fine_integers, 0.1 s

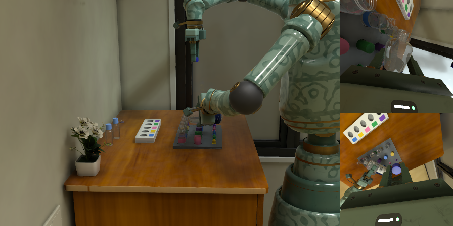R 501 -162 295, -1 0 -100, -10 -99 0, 24. L 452 5 94, 43 -77 -47, 16 -45 88, 59. Base. Camera 143 1578 520, 25 -93 -25, -97 -26 -2
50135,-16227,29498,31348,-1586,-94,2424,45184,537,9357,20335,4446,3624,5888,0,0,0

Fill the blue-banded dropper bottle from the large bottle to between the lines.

50133,-16251,29499,31346,-1585,-93,1445,45150,805,9405,20424,4455,3621,5343,19,3,-5
